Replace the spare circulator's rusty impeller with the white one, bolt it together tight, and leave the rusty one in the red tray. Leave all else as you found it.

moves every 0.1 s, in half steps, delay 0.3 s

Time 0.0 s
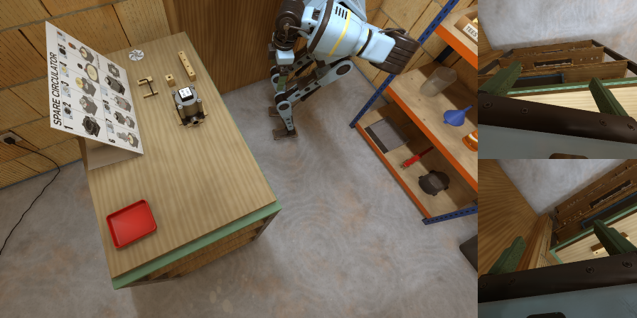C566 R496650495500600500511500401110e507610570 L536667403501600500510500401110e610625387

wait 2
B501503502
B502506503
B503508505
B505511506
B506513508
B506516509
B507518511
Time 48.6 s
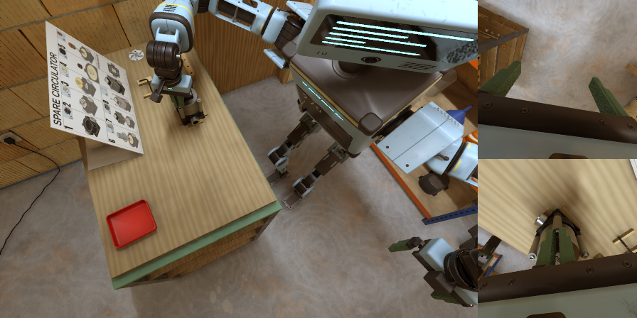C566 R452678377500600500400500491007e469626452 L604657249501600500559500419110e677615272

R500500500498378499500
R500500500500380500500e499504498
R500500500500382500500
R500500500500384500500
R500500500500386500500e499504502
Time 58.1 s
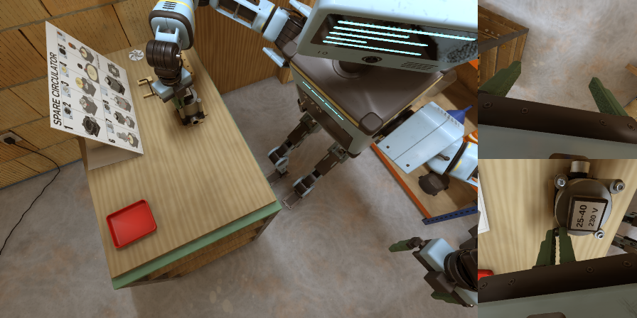C566 R452677377500600500555500583007e471622452 L605657248501600500559500419110e677615272

R498502499500380500500
R498502499498380501500
R498502499498380499500e499504502
R498502499500380500500
R498502499500380500500
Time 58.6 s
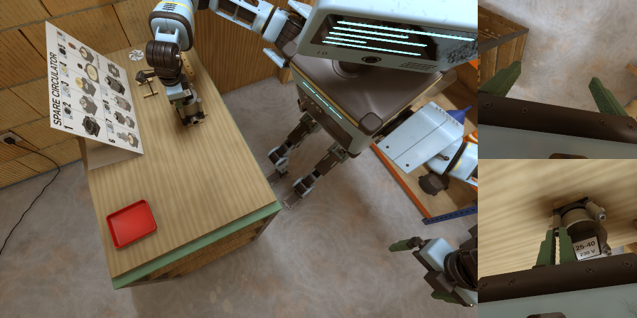C566 R452677377500600500439500580007e470624452 L605657249501600500559500419110e677615272

R498502499498378499500
R499502498498378499500e499508504
R499502498498380499500
R501502498500380500500
R501502498498380499500e499506502
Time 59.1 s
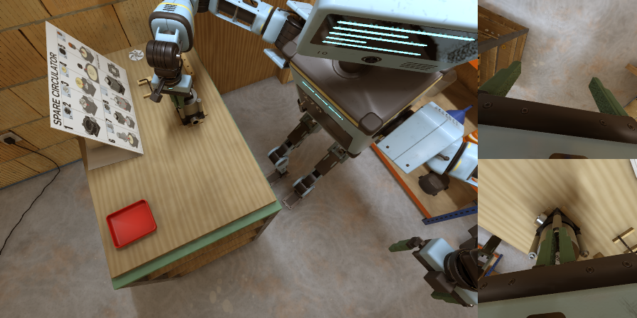C566 R452677377500600500400500491007e469626452 L605657249501600500559500419110e677615272

R501502498498378499500
R501502498500378500500
R500502500500382500500e498508499
R500502500501384498500
R500502500500386500500
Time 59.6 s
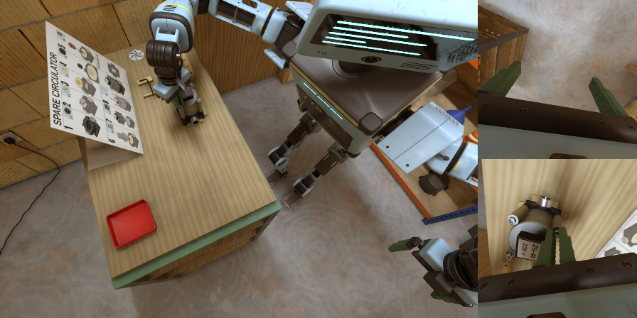C566 R452677377499600500465500406007e469628452 L604657249501600500559500419110e677615272

R500502500500392500510e500500500
R498502499500464500506
R494502498500554500500
R496500499500606500500
R498498501500620500500
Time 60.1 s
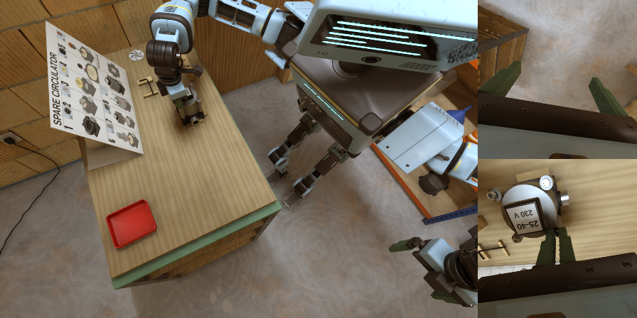C566 R452677377500600500559500419016e469629452 L605657249501600500559500419110e677615272

R503498503500620500500e503490503
R506500500500616500500
R507500496500614500500
R506500494500616500500e502486494
R502500494500616500500
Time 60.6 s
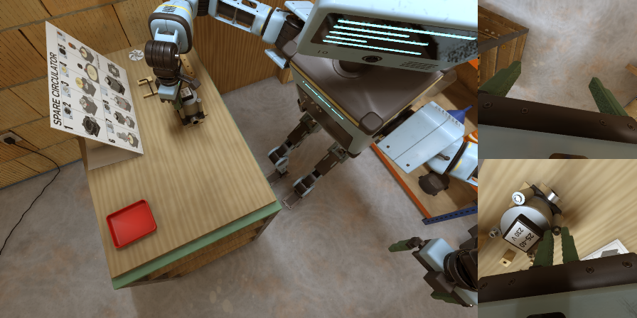C566 R452677377500600500466500406013e469628452 L604657249501600500559500419110e677615272

R497500495500618500500
R496500499500620500500
R496500501500622500500e502490499
R496500501500622500500
R498500501500620500500
